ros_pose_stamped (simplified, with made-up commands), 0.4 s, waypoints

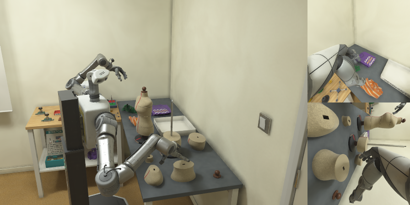R 450 -446 154, 77 -8 -64, 9 100 -1, 104, tips 7 -21 128, 25 118 132, 7 118 132, -11 119 129. L 405 493 406, 39 -41 -83, -72 -69 0, 59, tips 12 -13 134, 25 -89 136, 7 -88 135, -11 -43 71. Base. Camera -273 -1633 985, 39 86 -34, 91 -41 0
right_pose: {position: {x: 0.4502, y: -0.4459, z: 0.1540}, orientation: {x: 0.039, y: 0.904, z: -0.024, w: 0.426}}
right_gripper: {position: 0.1037}
right_thumb: {thumb_x: 0.0075, thumb_y: -0.0210, thumb_z: 0.1279}
right_index: {index_x: 0.0247, index_y: 0.1177, index_z: 0.1325}
right_middle: {middle_x: 0.0065, middle_y: 0.1175, middle_z: 0.1324}
right_ring: {ring_x: -0.0113, ring_y: 0.1185, ring_z: 0.1289}
left_pose: {position: {x: 0.4047, y: 0.4935, z: 0.4055}, orientation: {x: 0.879, y: -0.373, z: 0.271, w: 0.118}}
left_gripper: {position: 0.0594}
left_thumb: {thumb_x: 0.0124, thumb_y: -0.0129, thumb_z: 0.1338}
left_index: {index_x: 0.0253, index_y: -0.0887, index_z: 0.1356}
left_middle: {middle_x: 0.0071, middle_y: -0.0884, middle_z: 0.1353}
left_ring: {ring_x: -0.0112, ring_y: -0.0431, ring_z: 0.0709}
base: {forward: 0.0000, left: 0.0000, turn_left: 0.000}

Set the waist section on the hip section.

right_pose: {position: {x: 0.4572, y: -0.4380, z: 0.1357}, orientation: {x: 0.093, y: 0.890, z: -0.047, w: 0.444}}
right_thumb: {thumb_x: 0.0078, thumb_y: -0.0164, thumb_z: 0.1295}
right_index: {index_x: 0.0247, index_y: 0.1169, index_z: 0.1326}
right_middle: {middle_x: 0.0066, middle_y: 0.1173, middle_z: 0.1328}
right_ring: {ring_x: -0.0113, ring_y: 0.1190, ring_z: 0.1286}
left_pose: {position: {x: 0.4044, y: 0.4934, z: 0.4055}, orientation: {x: 0.879, y: -0.373, z: 0.271, w: 0.118}}
left_gripper: {position: 0.0595}
left_thumb: {thumb_x: 0.0121, thumb_y: -0.0131, thumb_z: 0.1337}
left_index: {index_x: 0.0253, index_y: -0.0888, index_z: 0.1356}
left_ring: {ring_x: -0.0112, ring_y: -0.0433, ring_z: 0.0706}
base: {forward: 0.0001, left: 0.0000, turn_left: -0.001}
